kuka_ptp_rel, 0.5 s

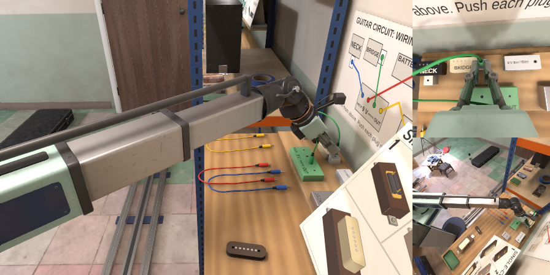R joints 73 90 168 185 -30 -56 48, 229 -927 66, -23 -65 -72, -93 37 -3, 11. Torso joints 642. Base. Camera -259 -369 510, 79 -30 -53, -37 -93 -1

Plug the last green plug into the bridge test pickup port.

PTP_REL {A1 0.03, A2 -0.73, A3 0.1, A4 0.1, A5 -0.22, A6 0.64, A7 0.40}
GRIP(0.0)
